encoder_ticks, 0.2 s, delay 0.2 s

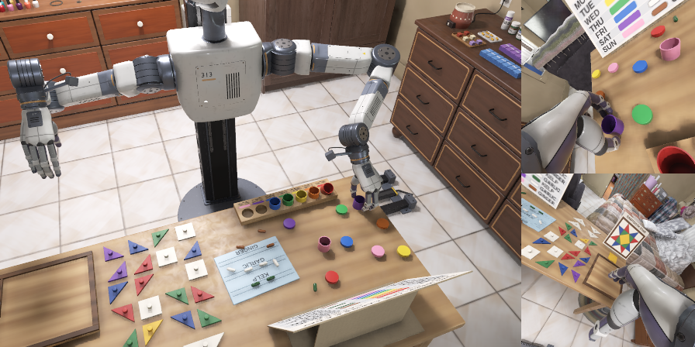R joints -40 73 83 119 89 -97 12, 354 -493 278, 0 0 -100, 100 0 0, 96, tips 15 -12 123, 21 106 124, 4 106 125, -13 107 122, -28 104 102. L joints 87 76 -104 118 -136 59 -107, 514 361 27, 0 -1 -100, -97 -25 0, 46, tips 15 -16 125, 24 -77 125, 6 -77 125, -10 -40 66, -21 -39 60. Torso joints 578. Base. Camera 1266 -197 1025, -68 20 -71, 27 96 1
1595,2878,2989,3402,3064,949,2186,96,15,-12,123,21,106,124,4,106,125,-13,107,122,-28,104,102,3036,2908,861,3392,506,2722,835,46,15,-16,125,24,-77,125,6,-77,125,-10,-40,66,-21,-39,60,578,0,0,2048

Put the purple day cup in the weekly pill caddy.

1595,2878,2989,3402,3063,949,2186,96,15,-12,123,21,106,124,4,106,125,-13,107,122,-28,104,102,3036,2908,861,3392,506,2723,835,28,15,-27,124,24,-68,125,6,-68,125,-10,-41,66,-21,-39,59,578,0,0,2048
